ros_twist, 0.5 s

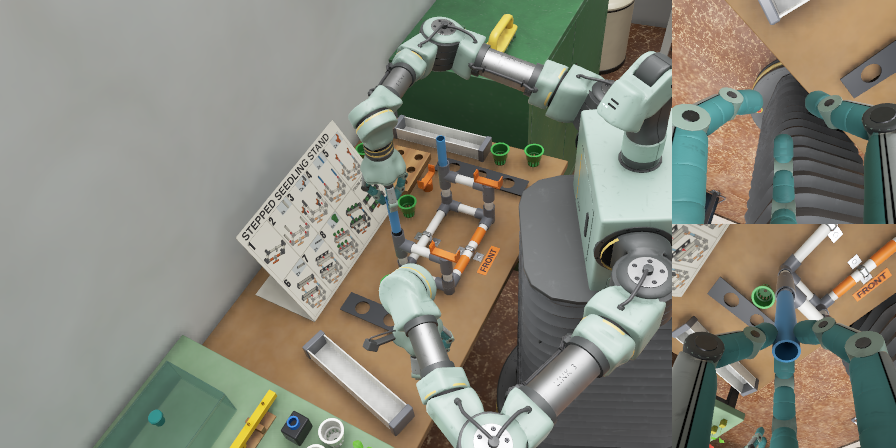R 491 -98 285, 0 0 -100, -98 18 0, 16, tips 0 -15 146, 15 8 145, -14 8 146. L 413 239 200, -2 -1 -100, 80 -60 -1, 40, tips 0 28 146, 24 -14 147, -24 -14 147. Base. Camera 287 826 1329, 23 -62 -75, -97 -12 -20

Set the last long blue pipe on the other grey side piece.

right_twist: {linear: {x: -0.001, y: 0.000, z: -0.051}, angular: {x: 0.00, y: 0.00, z: 0.00}}
right_gripper: {position: 0.002}
right_thumb: {thumb_x: 0.000, thumb_y: 0.000, thumb_z: 0.000}
right_index: {index_x: 0.000, index_y: 0.000, index_z: 0.000}
right_middle: {middle_x: 0.000, middle_y: 0.000, middle_z: 0.000}
left_twist: {linear: {x: 0.000, y: 0.000, z: 0.000}, angular: {x: 0.00, y: 0.00, z: 0.00}}
left_gripper: {position: 0.040}
left_thumb: {thumb_x: 0.000, thumb_y: 0.000, thumb_z: 0.000}
left_index: {index_x: 0.000, index_y: 0.000, index_z: 0.000}
left_middle: {middle_x: 0.000, middle_y: 0.000, middle_z: 0.000}
cmd_vel: {linear: {x: 0.000, y: 0.000}, angular: {z: 0.000}}
